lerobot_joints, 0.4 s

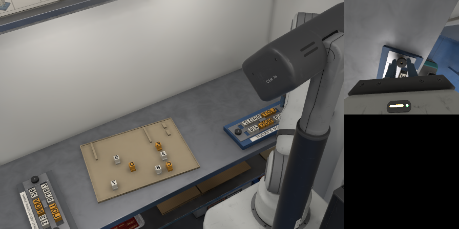R joints 46 52 92 0 36 -158, 471 -420 55, 0 -1 -100, -92 -38 0, 27. Torso joints 587. Base. Camera -361 558 1159, 64 -34 -68, -50 -86 -4
{"j1.pos": 45.6, "j2.pos": 51.7, "j3.pos": 92.0, "j4.pos": -0.4, "j5.pos": 36.1, "j6.pos": -157.7, "grip.pos": 24, "t1.pos": 586.5, "forward.pos": 0.0, "left.pos": 0.0, "turn_left.pos": 0.0}

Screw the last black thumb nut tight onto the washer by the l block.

{"j1.pos": 45.5, "j2.pos": 52.4, "j3.pos": 92.1, "j4.pos": -0.5, "j5.pos": 35.3, "j6.pos": -157.7, "grip.pos": 0, "t1.pos": 586.5, "forward.pos": -0.1, "left.pos": 0.0, "turn_left.pos": 0.0}
